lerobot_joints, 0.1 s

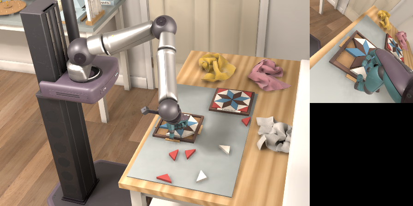R joints -18 76 -60 97 87 95 -166, 460 -63 20, -1 0 -100, -5 100 0, 14, tips 17 26 106, 17 67 108, 6 43 68, -10 41 61, -22 40 55. Torso joints 685. Base. Camera 891 -1338 1123, -30 76 -57, 94 32 -7
{"j1.pos": -18.4, "j2.pos": 75.8, "j3.pos": -60.0, "j4.pos": 96.5, "j5.pos": 86.9, "j6.pos": 95.4, "j7.pos": -165.6, "grip.pos": 15, "thumb_x.pos": 17.1, "thumb_y.pos": 26.0, "thumb_z.pos": 106.4, "index_x.pos": 17.2, "index_y.pos": 67.0, "index_z.pos": 107.9, "middle_x.pos": 6.3, "middle_y.pos": 43.3, "middle_z.pos": 68.2, "ring_x.pos": -9.9, "ring_y.pos": 41.3, "ring_z.pos": 61.2, "little_x.pos": -21.8, "little_y.pos": 39.8, "little_z.pos": 55.3, "t1.pos": 684.9, "forward.pos": 0.0, "left.pos": 0.0, "turn_left.pos": 0.0}

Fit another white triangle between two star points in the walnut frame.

{"j1.pos": -18.8, "j2.pos": 75.5, "j3.pos": -59.5, "j4.pos": 96.9, "j5.pos": 86.9, "j6.pos": 94.9, "j7.pos": -165.4, "grip.pos": 11, "thumb_x.pos": 17.0, "thumb_y.pos": 27.9, "thumb_z.pos": 105.2, "index_x.pos": 17.3, "index_y.pos": 63.4, "index_z.pos": 106.6, "middle_x.pos": 6.3, "middle_y.pos": 43.3, "middle_z.pos": 68.1, "ring_x.pos": -10.0, "ring_y.pos": 40.9, "ring_z.pos": 61.3, "little_x.pos": -21.4, "little_y.pos": 39.9, "little_z.pos": 55.7, "t1.pos": 684.9, "forward.pos": 0.0, "left.pos": 0.0, "turn_left.pos": 0.0}
